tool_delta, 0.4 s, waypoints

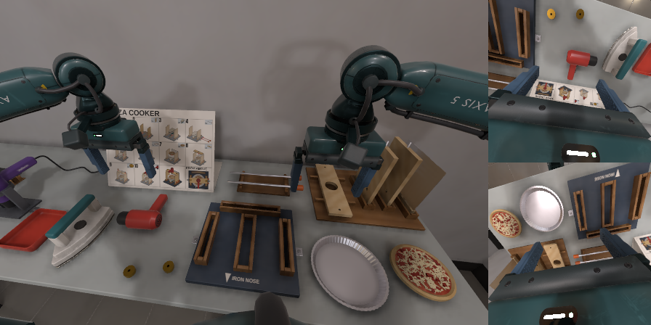R 161 269 267, 0 100 0, -99 0 11, 110. L -275 287 341, 0 100 0, -99 0 11, 110. Base. Camera 1295, 0 61 79, 100 0 0

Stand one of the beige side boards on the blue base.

R500500500 L500500500 B515524491
